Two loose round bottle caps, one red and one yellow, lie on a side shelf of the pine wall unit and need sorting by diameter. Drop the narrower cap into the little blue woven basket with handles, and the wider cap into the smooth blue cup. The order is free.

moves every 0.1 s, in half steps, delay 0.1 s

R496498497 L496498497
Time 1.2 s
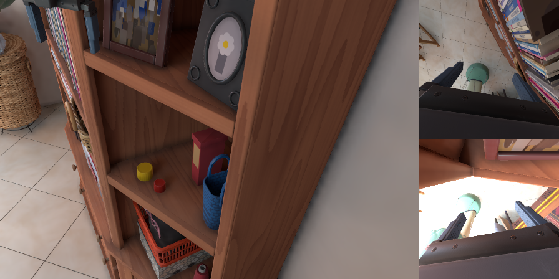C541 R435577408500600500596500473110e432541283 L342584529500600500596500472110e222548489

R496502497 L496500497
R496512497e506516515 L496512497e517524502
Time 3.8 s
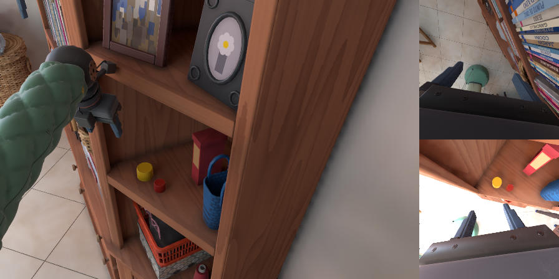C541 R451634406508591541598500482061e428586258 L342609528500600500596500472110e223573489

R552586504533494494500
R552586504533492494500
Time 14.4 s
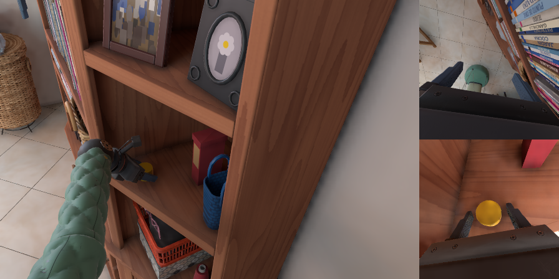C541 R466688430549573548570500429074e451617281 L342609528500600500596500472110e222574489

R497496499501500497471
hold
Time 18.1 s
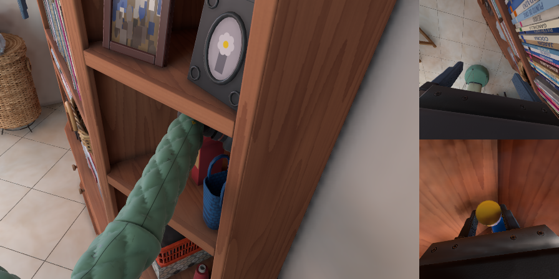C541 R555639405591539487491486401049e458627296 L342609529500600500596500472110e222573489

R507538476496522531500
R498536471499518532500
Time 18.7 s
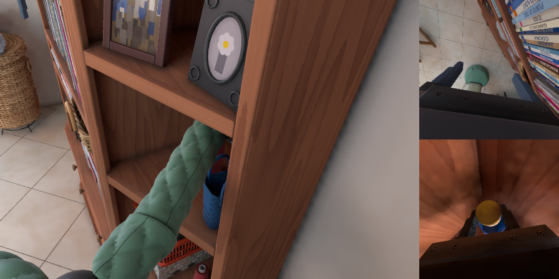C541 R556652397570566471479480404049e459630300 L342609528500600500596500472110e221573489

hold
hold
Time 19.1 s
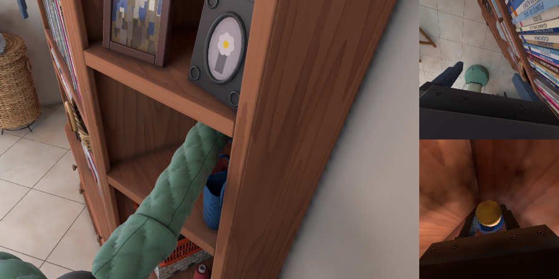C541 R555653396567568471480479404049e459630300 L342609529500600500596500472110e222573489

hold
hold
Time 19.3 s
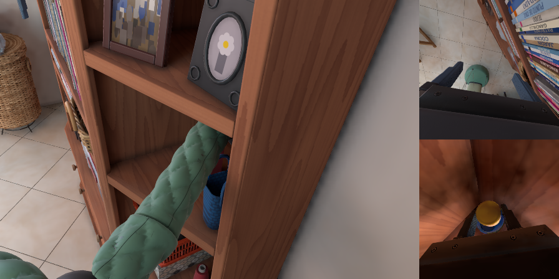C541 R555653396567568471480479404060e459630300 L342609529500600500596500472110e222573489

R498496496
hold
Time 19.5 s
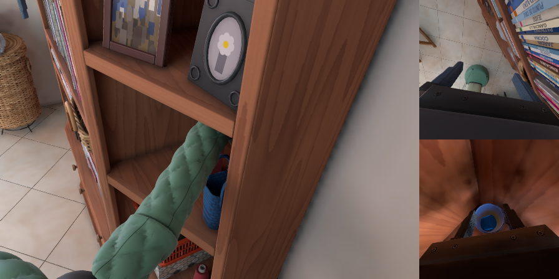C541 R555653396567568471480479404060e459630300 L342609528500600500596500472110e222573489

hold
hold
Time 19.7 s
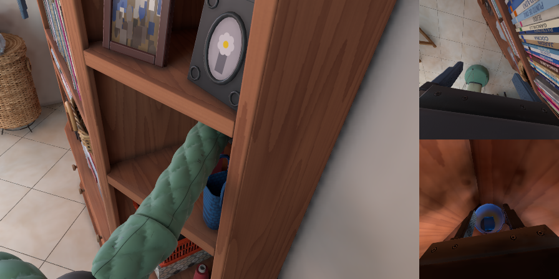C541 R555653396567568471480479404060e459630300 L342609529500600500596500472110e222573489

hold
R501480506497502486500
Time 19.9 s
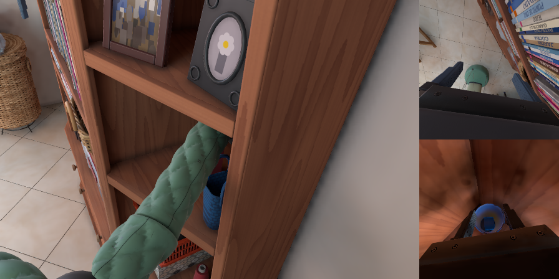C541 R555653396567568471480479404060e459630300 L342609529500600500596500472110e222573489

R505464513495502473500
R501454515494500467500
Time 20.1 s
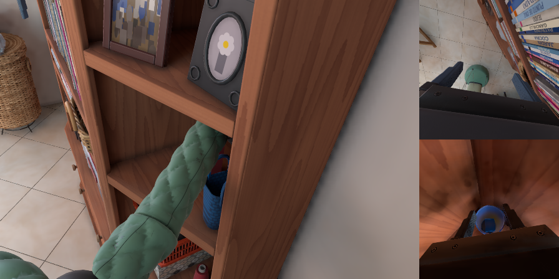C541 R556650398573561469477479405060e459631301 L342609528500600500596500472110e221573489

R497448511495498464500
R487444505498496462500
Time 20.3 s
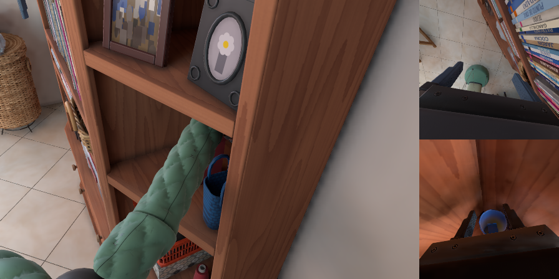C541 R556645399580551469475480405060e459630301 L342609529500600500596500472110e222573489

R476444502501492463500
R458446497502486465500
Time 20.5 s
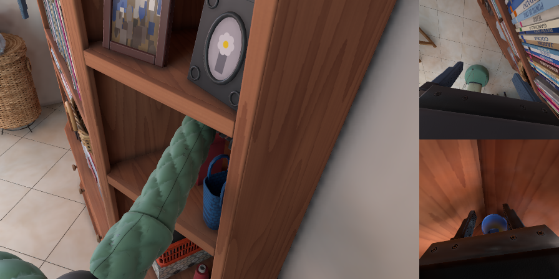C541 R554639400587540471475484404060e458628298 L342609529500600500596500472110e222573489

R441452495505480470500e484476452
R425464495506476477500e478474442
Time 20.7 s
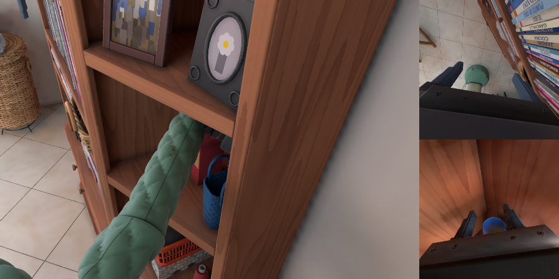C541 R548634399593529478480488403060e456624291 L342609528500600500596500472110e221573489

R413472494505474484500e473468437
R403482497505472493500
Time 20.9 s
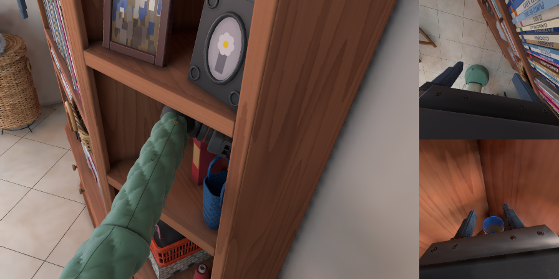C541 R539632399596523487489491401060e452620283 L341609528500600500596500472110e221573489

R397490498504472500500
R399498502501472506500
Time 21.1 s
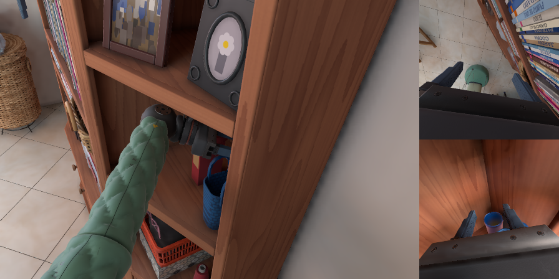C541 R528631399597523498500492400060e448616276 L342609528500600500596500472110e222573489

R404504503498474510500
R402518507498474513500
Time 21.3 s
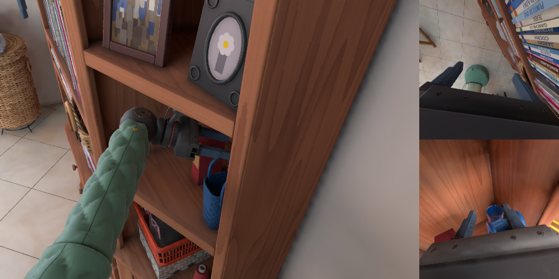C541 R518631400596526507510492401060e445613270 L342609528500600500596500472110e222574489

R400530508498472517500
R398544509497470520500
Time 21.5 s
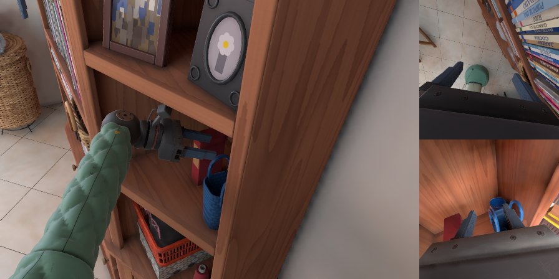C541 R508635401594531516520492402060e442610265 L342609529500600500596500472110e222574489

R396552508495470521500
R398554509495470521500
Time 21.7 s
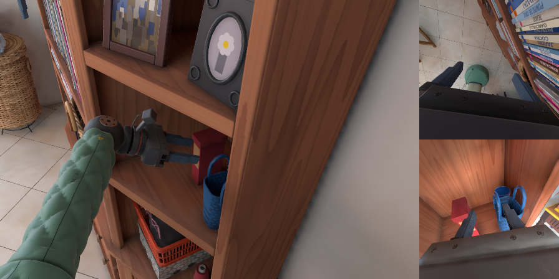C541 R497640402589538526531492405060e438608261 L342609528500600500596500472110e222574489

R398556509495470521500e483496477
R405552510494470519500
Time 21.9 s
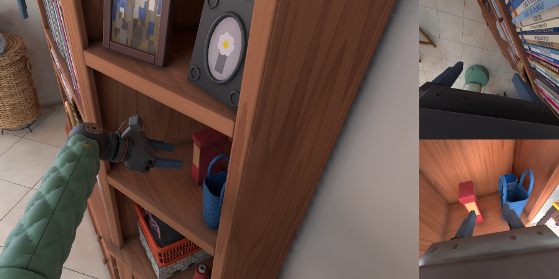C541 R486647403583544535542493409060e436607258 L342609529500600500596500472110e222574489

R416546508496474518500
R431534507497480515500
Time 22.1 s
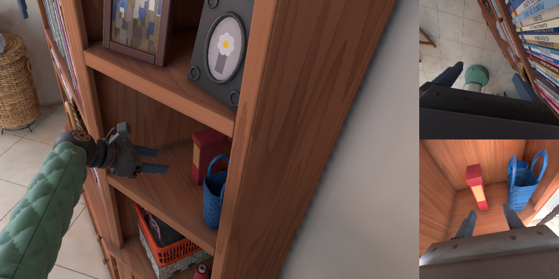C541 R477652404576550542551495414060e434606255 L342609529500600500596500472110e222574489

R449524502497486511500
R471512502498492505500
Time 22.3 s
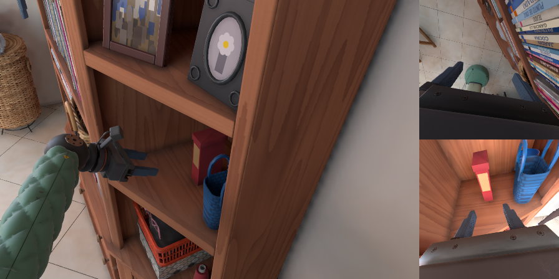C541 R472655404571553545556496417060e433605254 L342609529500600500596500472110e222574489

R488502499
hold
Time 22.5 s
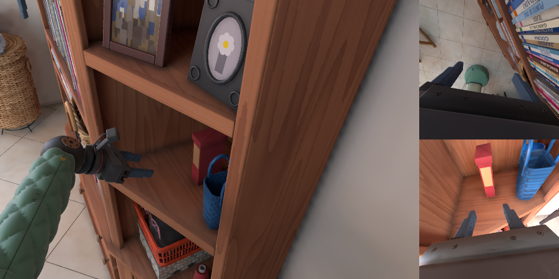C541 R470656404570554546557496418060e432605254 L342609529500600500596500472110e222574489

R499496498
hold
hold
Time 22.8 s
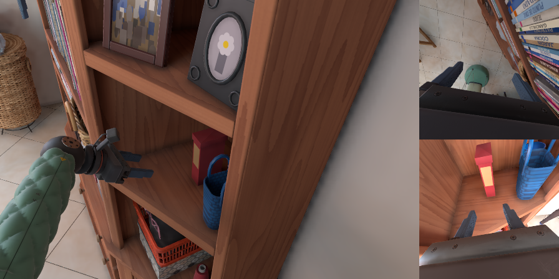C541 R471656404570554546557496418060e432605254 L342609529500600500596500472110e222574489

hold
hold
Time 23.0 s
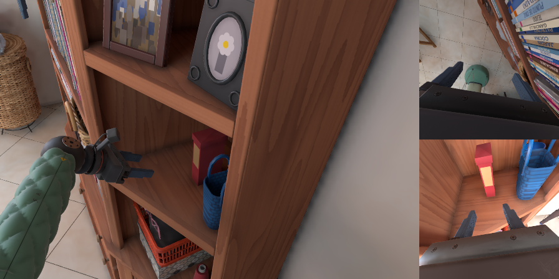C541 R471656404570554546557496418060e432605254 L342609529500600500596500472110e222574489

hold
hold
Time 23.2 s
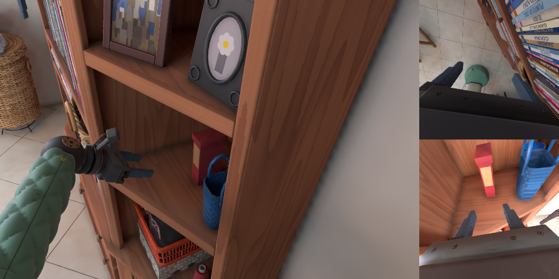C541 R471656404570554546557496418060e432605254 L342609529500600500596500472110e222574489

hold
hold
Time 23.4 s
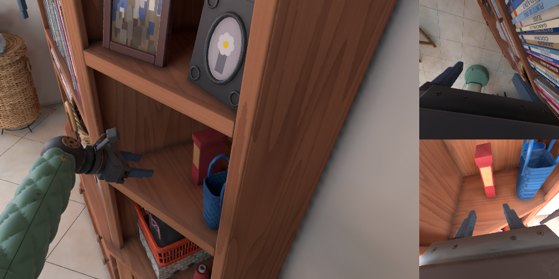C541 R471656404570554546557496418060e432605254 L342609529500600500596500472110e222574489

hold
hold
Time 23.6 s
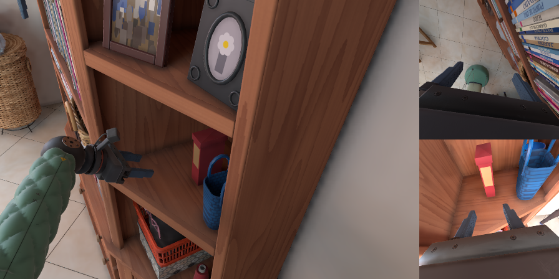C541 R471656404570554546557496418060e432605254 L342609529500600500596500472110e222574489

done
